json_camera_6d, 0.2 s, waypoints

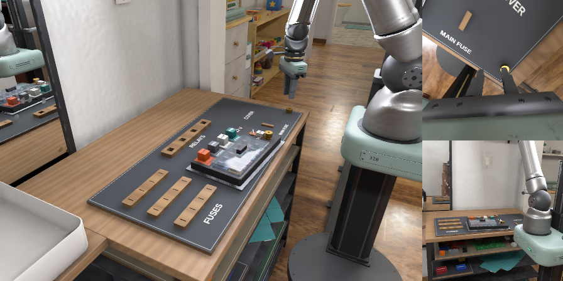R 278 -169 1144, -1 87 49, -25 -48 84, 32. Base. Camera 521, 0 -87 -49
{"arm": {"position": [0.278, -0.169, 1.144], "rotation": [-0.967, 0.120, -0.224, -0.254, -0.476, 0.842], "gripper": 0.032}, "base": [0.000, 0.000, 0.000]}

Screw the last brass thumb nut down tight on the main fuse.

{"arm": {"position": [0.291, -0.167, 1.175], "rotation": [-0.915, 0.194, -0.353, -0.403, -0.451, 0.797], "gripper": 0.032}, "base": [0.000, 0.000, 0.000]}
